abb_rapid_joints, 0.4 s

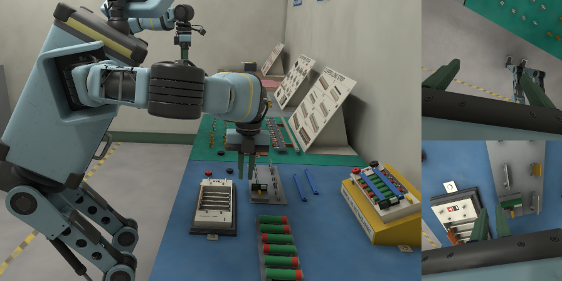R joints 130 59 -110 115 91 -79 -23, 461 -300 861, -1 -1 -100, 97 -22 0, 14. L joints 34 106 16 115 114 -101 29, 365 446 1072, 0 0 -100, 0 -100 0, 110. Torso joints 376. Base. Camera 220 -1155 1257, 16 93 -32, 99 -16 2
T_ROB_R: MoveAbsJ [130.1,59.3,-110.1,114.5,90.6,-78.6,-23.0], vmax, fine, tool0;
T_ROB_R: g_MoveTo 14.0;
T_ROB_L: MoveAbsJ [33.6,106.3,16.3,115.4,113.9,-100.9,29.4], vmax, fine, tool0;
T_ROB_L: g_MoveTo 110.0;
Set_torso [376.0];
Set_base [0.0,0.0,0.0];

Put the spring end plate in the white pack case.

T_ROB_R: MoveAbsJ [127.0,45.3,-108.8,92.8,94.8,-77.1,-31.1], vmax, fine, tool0;
T_ROB_L: MoveAbsJ [33.7,106.2,16.3,115.4,113.9,-101.0,29.4], vmax, fine, tool0;
Set_base [0.0,-0.1,0.0];
